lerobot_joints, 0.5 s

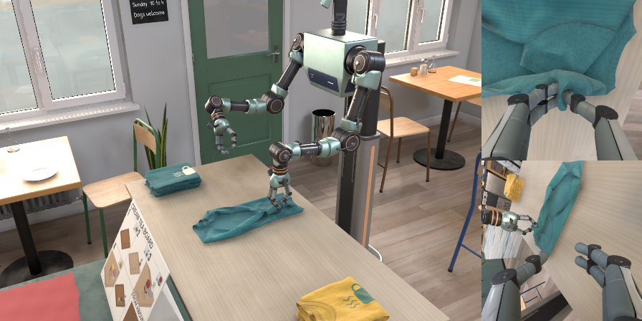R joints 26 4 77 51 -99 70, 558 -100 196, 1 73 -69, 47 -61 -64, 40, tips 0 -29 146, 12 28 147, -12 28 147. L joints 12 1 86 1 -98 1, 486 243 62, 0 0 -100, -100 -2 0, 1, tips 0 9 143, 12 -9 145, -12 -9 145. Torso joints 821. Base. Camera 1286 1631 1035, -37 -82 -43, -90 43 -4
{"right_j1.pos": 26.3, "right_j2.pos": 4.3, "right_j3.pos": 76.7, "right_j4.pos": 51.2, "right_j5.pos": -98.9, "right_j6.pos": 70.5, "right_grip.pos": 32, "right_thumb_x.pos": 0.0, "right_thumb_y.pos": -29.2, "right_thumb_z.pos": 145.8, "right_index_x.pos": 11.5, "right_index_y.pos": 28.1, "right_index_z.pos": 146.9, "right_middle_x.pos": -11.5, "right_middle_y.pos": 28.1, "right_middle_z.pos": 146.9, "left_j1.pos": 12.2, "left_j2.pos": 0.8, "left_j3.pos": 85.8, "left_j4.pos": 0.9, "left_j5.pos": -97.9, "left_j6.pos": 1.3, "left_grip.pos": 1, "left_thumb_x.pos": 0.0, "left_thumb_y.pos": 9.0, "left_thumb_z.pos": 143.3, "left_index_x.pos": 11.5, "left_index_y.pos": -9.2, "left_index_z.pos": 145.2, "left_middle_x.pos": -11.5, "left_middle_y.pos": -9.3, "left_middle_z.pos": 145.0, "t1.pos": 821.0, "forward.pos": 0.0, "left.pos": 0.0, "turn_left.pos": 0.0}

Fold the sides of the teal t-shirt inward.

{"right_j1.pos": 26.3, "right_j2.pos": 4.3, "right_j3.pos": 76.7, "right_j4.pos": 51.2, "right_j5.pos": -98.9, "right_j6.pos": 70.5, "right_grip.pos": 32, "right_thumb_x.pos": 0.0, "right_thumb_y.pos": -29.3, "right_thumb_z.pos": 145.8, "right_index_x.pos": 11.5, "right_index_y.pos": 28.2, "right_index_z.pos": 146.8, "right_middle_x.pos": -11.5, "right_middle_y.pos": 28.2, "right_middle_z.pos": 146.9, "left_j1.pos": 12.0, "left_j2.pos": 3.6, "left_j3.pos": 83.8, "left_j4.pos": 3.6, "left_j5.pos": -95.7, "left_j6.pos": 1.0, "left_grip.pos": 0, "left_thumb_x.pos": 0.0, "left_thumb_y.pos": -9.8, "left_thumb_z.pos": 133.3, "left_index_x.pos": 11.5, "left_index_y.pos": 6.6, "left_index_z.pos": 138.1, "left_middle_x.pos": -11.5, "left_middle_y.pos": 4.8, "left_middle_z.pos": 138.8, "t1.pos": 821.0, "forward.pos": 0.2, "left.pos": 0.1, "turn_left.pos": 0.0}
